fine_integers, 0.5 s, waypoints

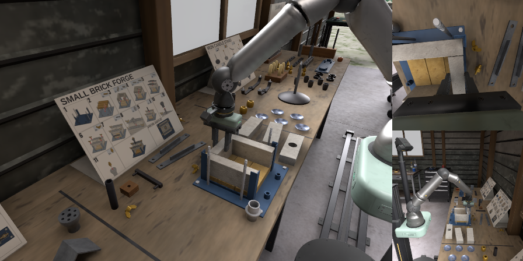R 530 229 95, 0 -1 -100, 100 -3 0, 32. Base. Camera 246 837 556, 45 -72 -52, -85 -53 0
53024,22883,9463,22469,21868,-137,3164,0,0,0

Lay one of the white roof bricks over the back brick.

53015,22786,9668,22467,21872,-143,4164,-1,3,0
